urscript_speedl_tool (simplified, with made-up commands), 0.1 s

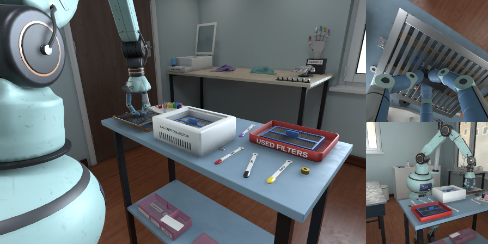R -179 260 860, 0 100 0, -70 0 72, 9, tips 0 -14 144, 11 5 145, -11 5 145. Base. Camera 311, -1 33 94, 100 4 0

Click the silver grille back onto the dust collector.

speedl(in_tool([-0.010, -0.072, -0.164, 0.00, 0.00, 0.00]), a=5)
rq_move(214)
set_thumb([0.000, 0.000, 0.000])
set_index([0.000, 0.000, 0.000])
set_middle([0.000, 0.000, 0.000])
set_base([0.000, 0.000, 0.00])
